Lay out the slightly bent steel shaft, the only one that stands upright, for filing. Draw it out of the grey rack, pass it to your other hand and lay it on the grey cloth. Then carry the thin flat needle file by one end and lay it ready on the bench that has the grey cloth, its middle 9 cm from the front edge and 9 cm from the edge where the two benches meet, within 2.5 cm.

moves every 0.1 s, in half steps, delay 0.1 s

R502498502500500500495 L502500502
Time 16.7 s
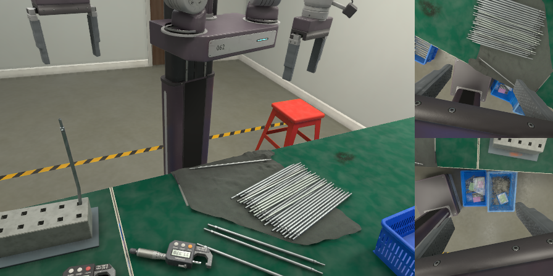C533 R420558424500600500425500434110e461458462 L570566443500600500425500434110e562468499

R503502494496502498500 L492504499500504500500
R504506482493504495489 L477510493500508500500
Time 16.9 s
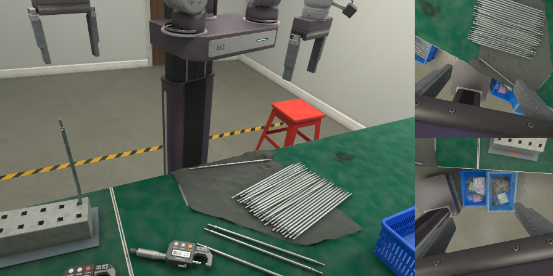C533 R420558424500600500424500434105e461458462 L570566443500600500424500435110e562468499

R504512464489508493500 L456518484500516500500
R506520448483512490488 L434528478500524500500
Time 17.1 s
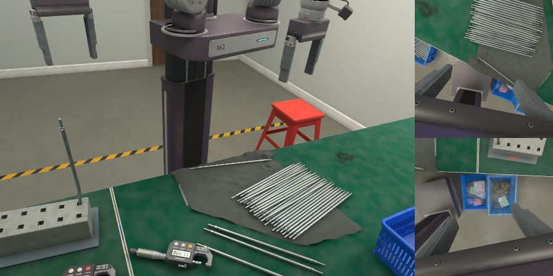C533 R420559422502600497423500436094e460459461 L566567442500600500422500438110e561468498

R510524435477516487500 L421536474500530500500
R511524429474516485488 L415538469498532502500
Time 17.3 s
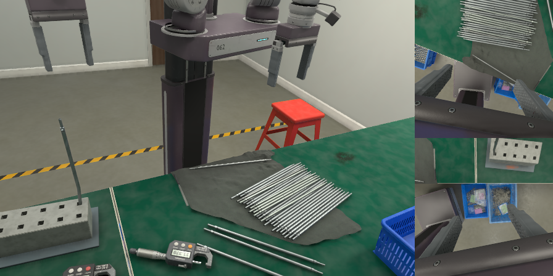C533 R421561415506599490420499440082e458460459 L558571439501600501416501446110e558471495

R511524429474516485500 L417536472498530502500
R511524429474518485489 L421534474498528502500
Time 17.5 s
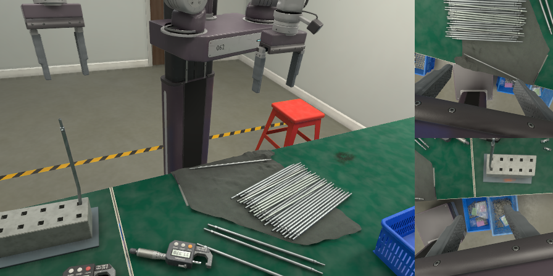C533 R422565405512597478416499446070e454464456 L547576435501600500409501458110e551476490

R511522431474518485500 L436528480500524502500
R508520435476516485496 L458518485500518502500
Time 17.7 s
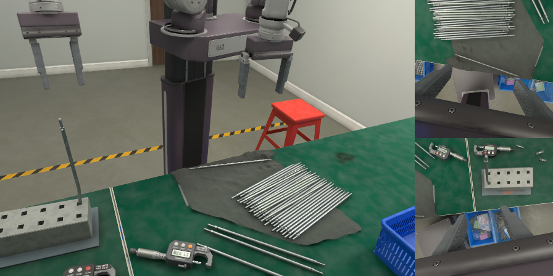C533 R423567399515595471413499451059e453465455 L541579433501600500406501465110e549478489

R506516448479512487500 L477510491498510502500
R506510467485508492500
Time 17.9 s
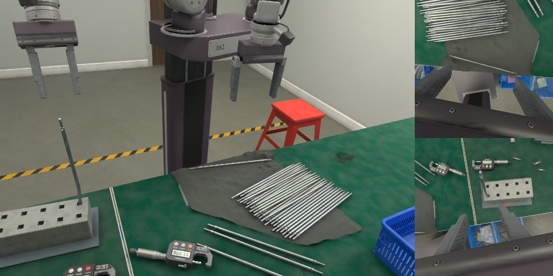C533 R424570391519590461410500456056e449469452 L536581431500600500404500471110e546482487

R504504482490506497500
hold
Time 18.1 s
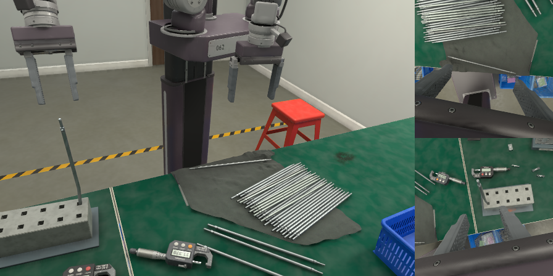C533 R424571389519589458409500459056e448470451 L536581431500600500404500471110e546482487

L502498502
hold
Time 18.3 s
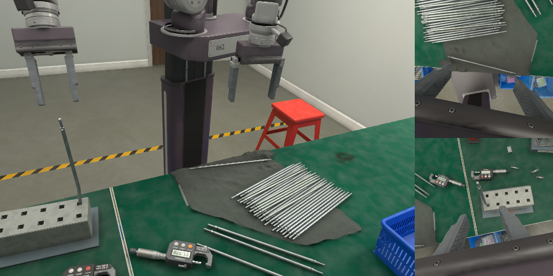C533 R424571389519588457409500459056e448470451 L536581431500600500404500471110e546482487

hold
hold
hold
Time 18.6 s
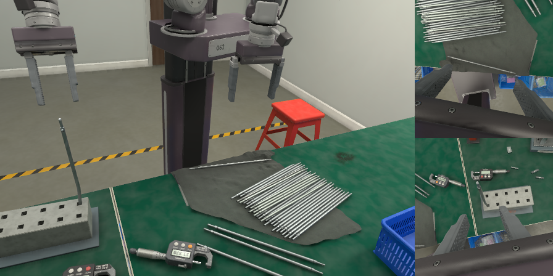C533 R424571389519588457409500459056e448470451 L536581431500600500404500471110e546482487

R504496502 L504498502
hold
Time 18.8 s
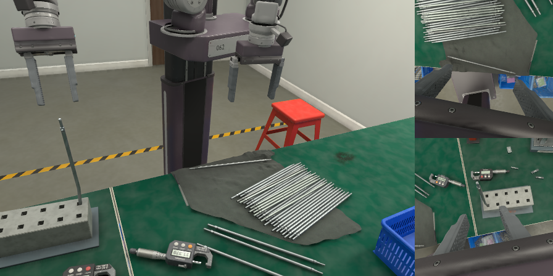C533 R424571389519588457409500459056e448470451 L536581431500600500404500471110e546482487

hold
R502498502
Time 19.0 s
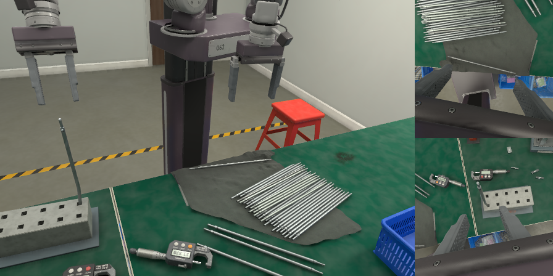C533 R424570389519588457409500459056e448470451 L536581431500600500404500471110e546481487

hold
R502500500500500500497
R507508491
R513518479498500498500
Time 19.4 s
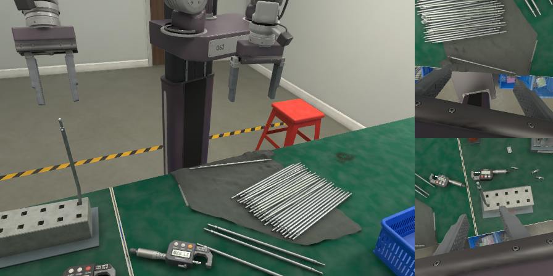C533 R424571389519588457409500459056e448470451 L536581431500600500404500471110e546481487

R518532466494500497492
R522542456494502497485
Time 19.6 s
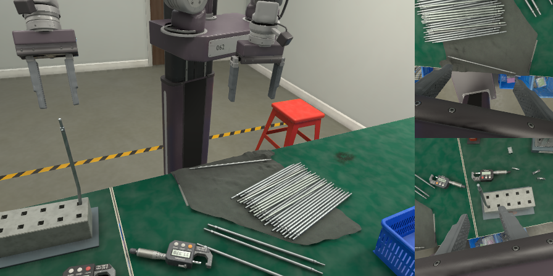C533 R426573386520588457409500459046e447473448 L536581431500600500404500471110e546481487

R525552449494502497500
R527554447494502497492
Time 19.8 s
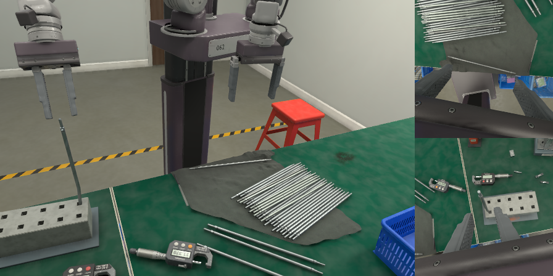C533 R427577382521587455409501459038e447475446 L536581431500600500404500471110e546481487

R524552453494502497500
R519546462496502500496
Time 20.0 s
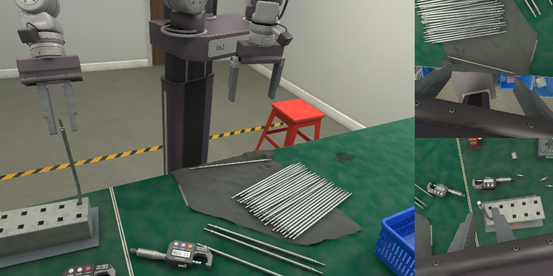C533 R431585375522586453408501460030e446482439 L536581431500600500404500471110e546481487

R513534475 L501498504
R508522487498500500500
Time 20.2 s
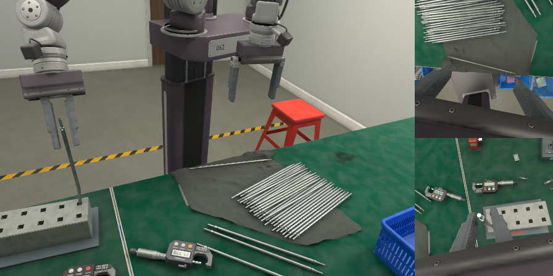C533 R432589371522585453408501460026e446484437 L536581431500600500404500471110e546481487

hold
R502502500
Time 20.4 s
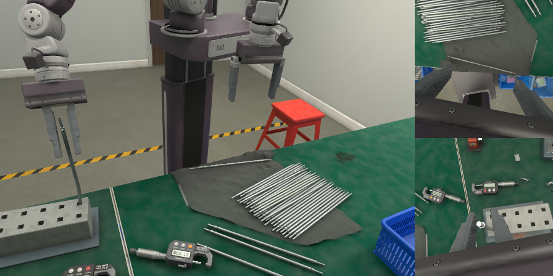C533 R433592369522585452408501460026e445487435 L536581431500600500404500471110e546481487

R502498502
R502498502500500500474
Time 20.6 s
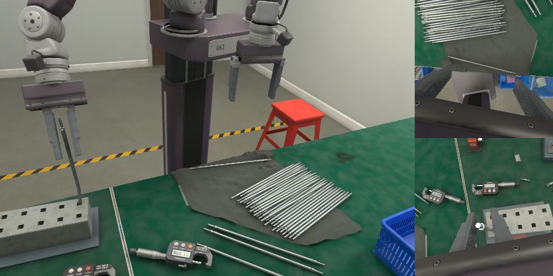C533 R433592369522585452408501460026e445487435 L536580431500600500404500471110e546481487

hold
hold
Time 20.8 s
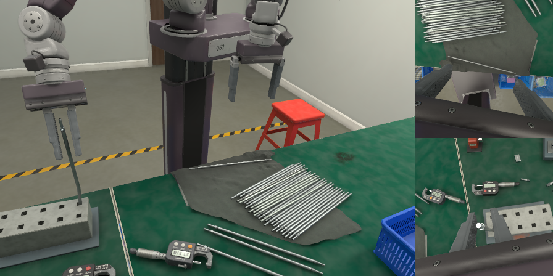C533 R433592369522585452408501460022e445487435 L536581431500600500404500471110e546481487

hold
hold
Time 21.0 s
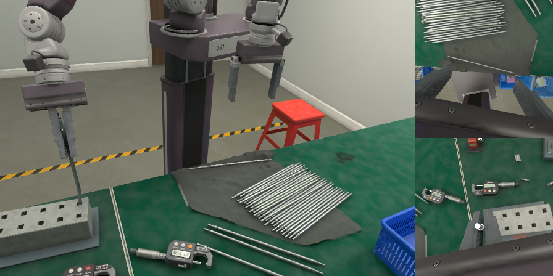C533 R433592369522585452408501460007e445487435 L536581431500600500404500471110e546481487

hold
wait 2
R502478502 L502500500500504504500
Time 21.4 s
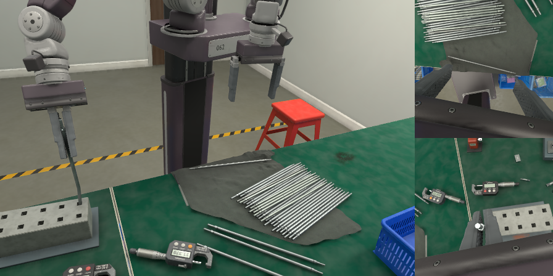C533 R433592369522585452408501460007e445487435 L536581431500600500404500471110e546481487

R502456502 L502502498499510508494
R502432502 L504504497496518514500
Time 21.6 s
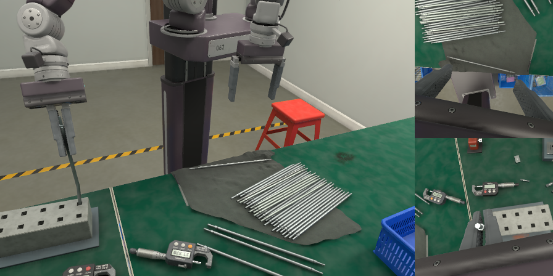C533 R433588369522585452408501460007e447484437 L536581431497600500403497475110e547481487

R503416504 L504504497496524518489
R509408505 L505504495496526520500
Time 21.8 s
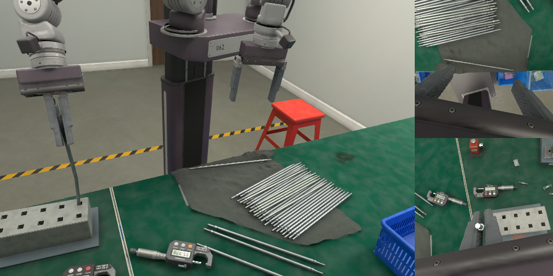C533 R433579369522585452408501460007e449479439 L537581430491600499402491483099e549481486

R521414509500498496500 L505506495493528521495
R556446517505494489500 L505506493491528521500
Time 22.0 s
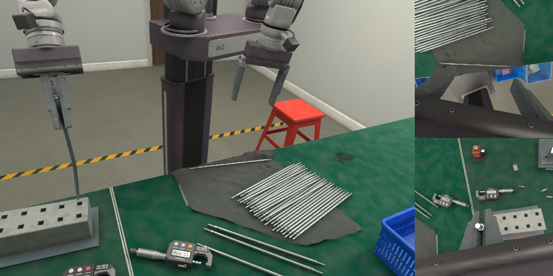C533 R434572370522585452408501460007e450476441 L537582430485599498402485491094e551482486

R591484528510492481500 L505506493491528521494
R607508531513490479500 L505506493489528521500
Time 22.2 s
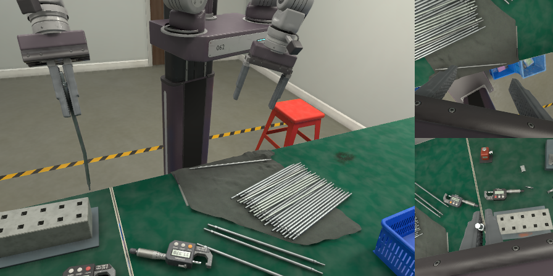C533 R444568373529585456410510458007e455471443 L537583428475597497403475505088e555483485

R611516534513490479500 L507504493487528521495
R612518536513490477500 L507504493486528518500
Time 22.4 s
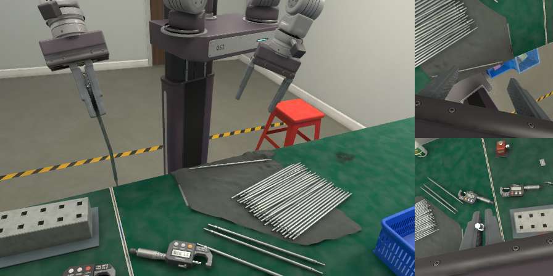C533 R453569375535585460412516456007e456470443 L538584428469595496406470513083e557484484

R612518538515490478500 L507506493484526518494
R610518536515490478500 L505506493480524516500
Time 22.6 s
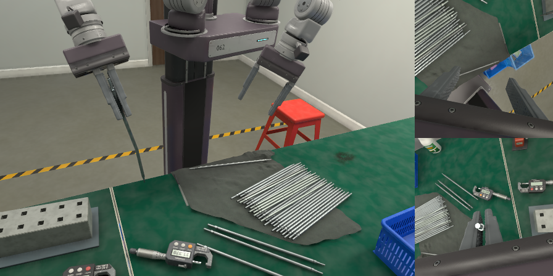C533 R465571379543583466415525454007e459470442 L539584426462592495410464525077e560485484

R610518536513490477500 L507506491476522515494
R610518538513490477500 L507504489472522513500
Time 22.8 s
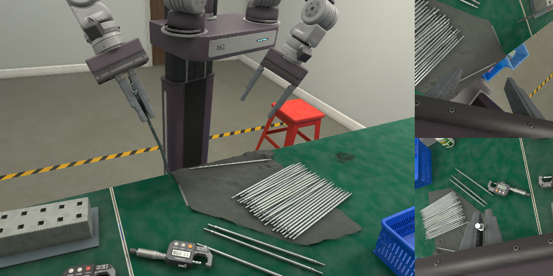C533 R480574383553581473420536452007e463471439 L539585425455589490416461538071e564487483

R610518538513490477500 L507504491470520510494
R608518536513490477500 L509506489469518506500
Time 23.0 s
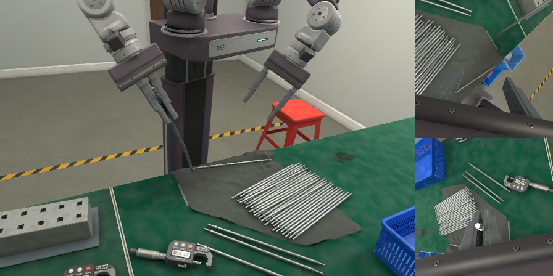C533 R489576386558578478424543452007e464471438 L540586424451586486420462546065e565487483

R608518536513490477500 L509506489469518504494
R608516536513490479500 L509506489468516500500
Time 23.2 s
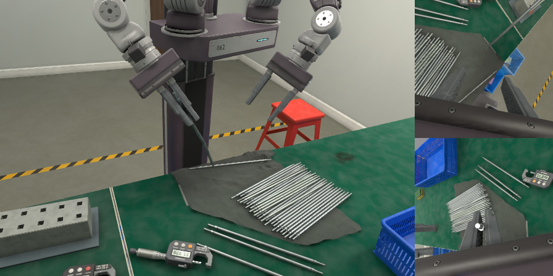C533 R503578391566573485431553451007e468474433 L541587422447582478425467557059e568488483

R608516538513490479500 L511506489466514498494
R602516537513492479500 L511504489466514496500
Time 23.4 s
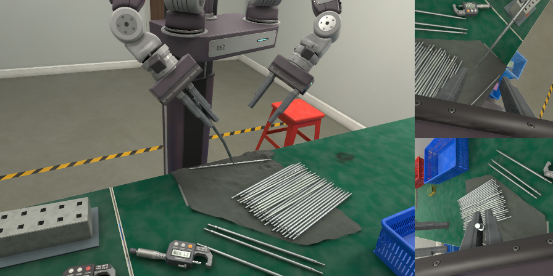C533 R512580393571570490435558451007e470475431 L542588421447580473427473563053e569488483

R593514532511494479500 L511504489466512496495
R571508525508494485500 L509504489466510496500
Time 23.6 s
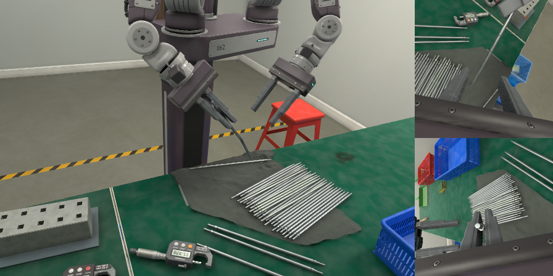C533 R523582397576565495441565453007e474479428 L543588419446577466430482569048e570488484

R546504518505496491500 L509504489470510494500
R523502509503498494500 L507502493479508493500
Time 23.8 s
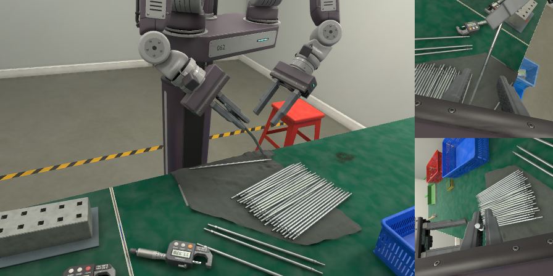C533 R530583399579561499445570453007e479482424 L545589417446573458433494574048e572488484

R507500505 L504502499484504496500
L502500500
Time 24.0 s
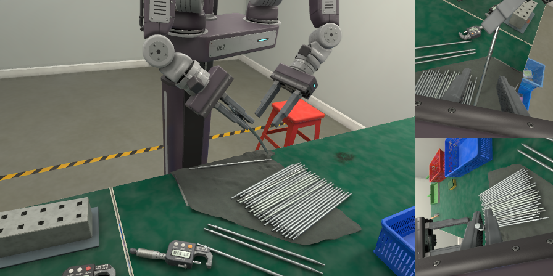C533 R532583399580560499446571454007e479483424 L545589417447572455434498575048e572488484

L502498502496500500497
hold
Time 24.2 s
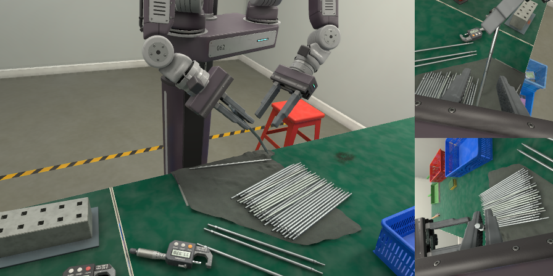C533 R531583399580560499446571454007e479483424 L545589417447571453434500575048e572489484

L501498504500500500500
hold
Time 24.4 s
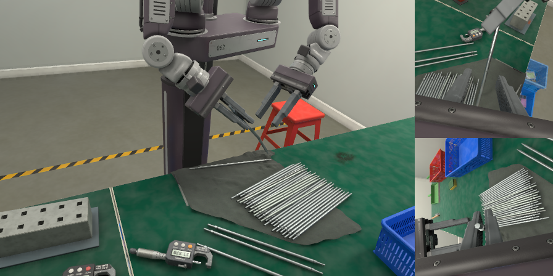C533 R531583399580560499446571454007e479483424 L545589417447571453434500575045e572489484

L500498502
hold
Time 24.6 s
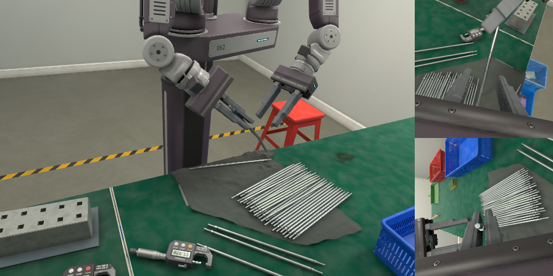C533 R531583399580560499446571454007e479483424 L545589417447571453434500575045e572489484

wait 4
R500498504 L497496506
hold
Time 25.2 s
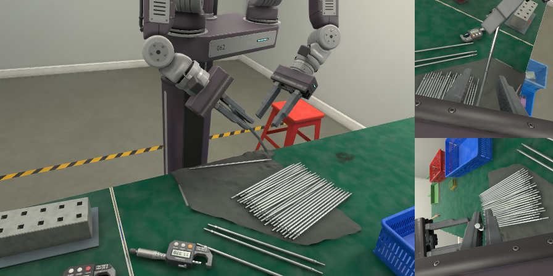C533 R531583399580560499446571454007e479483424 L545589417447571454434500575045e572489484

hold
R500496504
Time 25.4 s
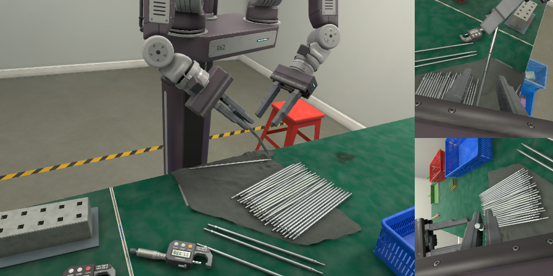C533 R531583399580560499446571454007e479483424 L545589417447571454434500575045e572488484

hold
L498500502500500500491
L492508499
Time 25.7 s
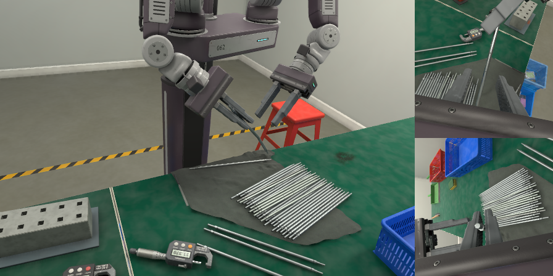C533 R531583399580560499446571454007e479483424 L545589417447571454434500575045e572488484

L483518494500500500482
L473528489
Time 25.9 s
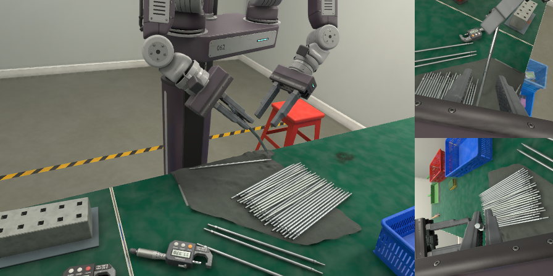C533 R531583399580560499446571454007e479483424 L544590417447571454434500575036e572489483

L470534484498500500500
L476528485
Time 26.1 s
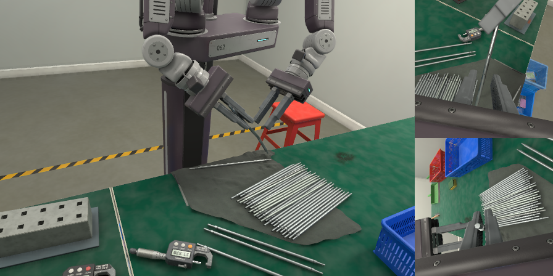C533 R531583399580560499446570454007e479483424 L541593415447571454435500576027e570492482

L485518490
L492508497
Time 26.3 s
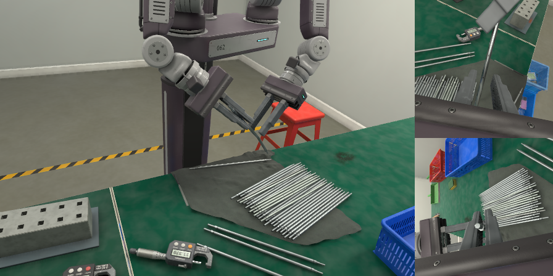C533 R531583399580560499446571454007e479483424 L539597413447571454435500576027e568495480

hold
hold
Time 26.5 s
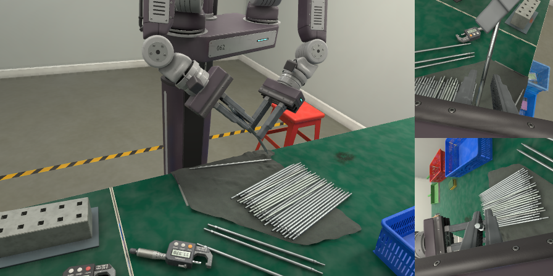C533 R531583399580560499446571454007e479483424 L537598412447571453435500576027e568497479

hold
L500498502500500500473
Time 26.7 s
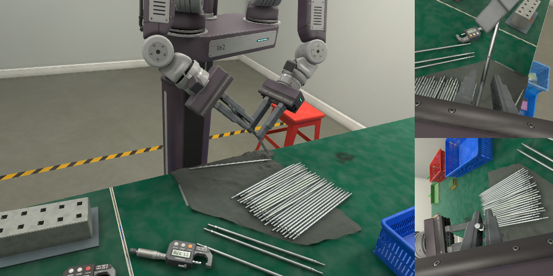C533 R531583399580560499446571454007e479483424 L538598412447571453434500576027e568497479

hold
hold
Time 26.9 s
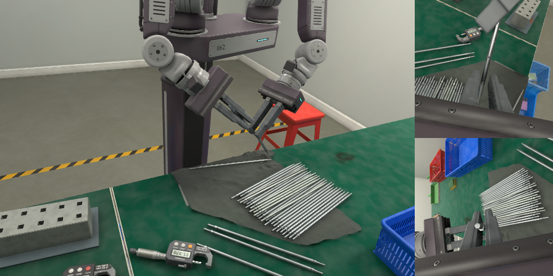C533 R531583399580560499446571454007e479483424 L538598412447571453434500576007e568497479

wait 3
R501498504500500500529
hold
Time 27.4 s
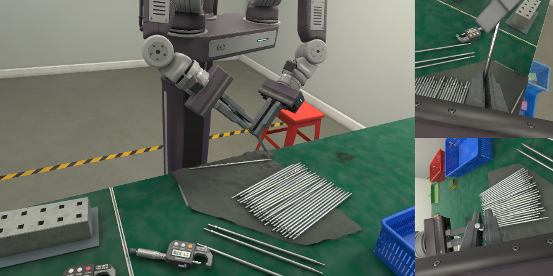C533 R531583399580560499446570454007e479483424 L538598412447571453434500575007e568497479

hold
R500498502
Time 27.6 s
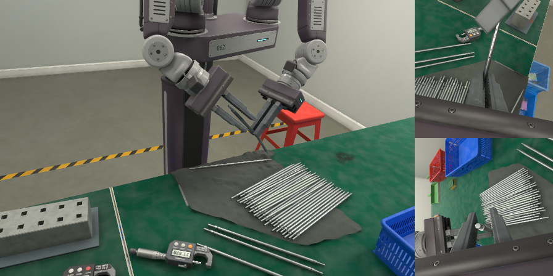C533 R531583400580560499446570454036e479483424 L538598412447571453434500576007e568497479

hold
hold
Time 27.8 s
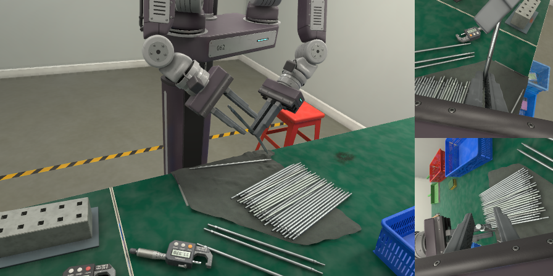C533 R531583399580560499446571454036e479483424 L537598412447571453435500576007e568497479

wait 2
R500498504 L501498504
R498496504 L503500504
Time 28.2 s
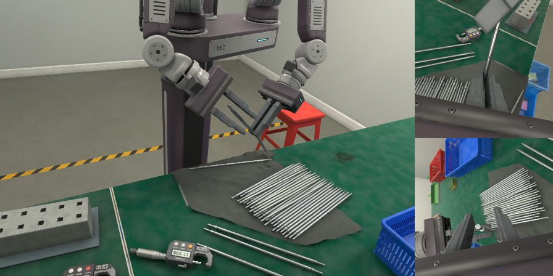C533 R531583399580560499446571454036e479483424 L538598412447571453435500576007e568497479

R487488504 L509508509
R477480503 L514520516500502500500
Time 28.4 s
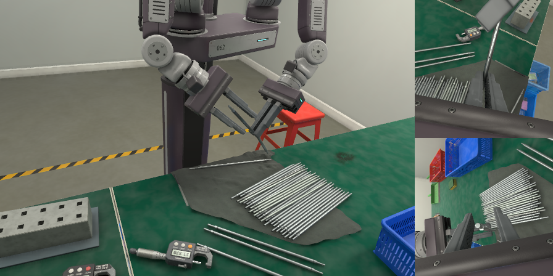C533 R530582400580560499446571454036e478482425 L538599413447571453434500576007e568497479

R459472503502500502500 L515536524506504497500
R439466504503498508500 L514554530515508490500
